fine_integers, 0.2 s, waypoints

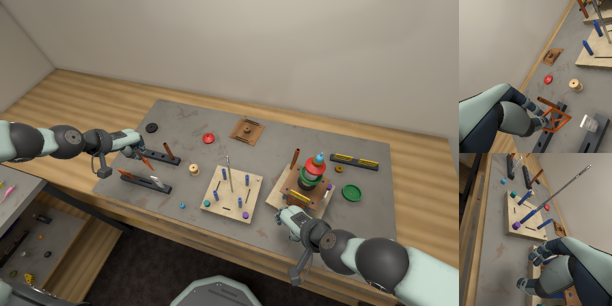R 390 -143 93, 0 0 -100, 71 71 0, 32, tips 13 17 105, 20 62 105, 5 62 105, -8 34 55. L 444 297 176, 4 -1 -100, -96 28 -4, 0, tips 13 -32 104, 14 -44 105, 6 -38 54, -8 -35 48. Base. Camera 219 -87 675, 50 23 -83, 32 -94 -7
38980,-14277,9299,12055,29007,-31,3198,1286,1707,10475,2012,6168,10508,524,6162,10498,-826,3360,5526,44366,29667,17632,-18650,24965,-450,0,1252,-3184,10429,1384,-4388,10541,563,-3755,5449,-805,-3517,4808,0,0,0

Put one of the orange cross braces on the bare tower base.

38990,-14307,9273,12057,29013,-9,3204,1298,1715,10477,2007,6115,10504,521,6167,10495,-828,3360,5537,45249,27786,17944,-16556,26438,-449,0,1363,-3978,10172,1512,-3603,10293,564,-3763,5449,-803,-3520,4800,-4,2,0
